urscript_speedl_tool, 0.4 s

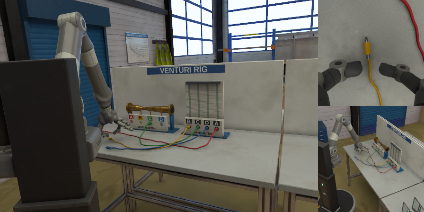R -317 439 1389, 0 94 34, 89 -15 42, 27, tips 0 -26 158, 30 125 157, 0 23 160, -30 123 159. Base. Camera 479, -1 20 98, 100 6 0

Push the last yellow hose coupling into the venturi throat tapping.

speedl(in_tool([-0.010, 0.002, -0.012, 0.11, 0.19, -0.06]), a=5)
rq_move(211)
set_thumb([0.000, 0.000, 0.000])
set_index([0.000, 0.000, 0.000])
set_middle([0.000, 0.000, 0.000])
set_ring([0.000, 0.000, 0.000])
set_base([0.000, 0.000, 0.000])
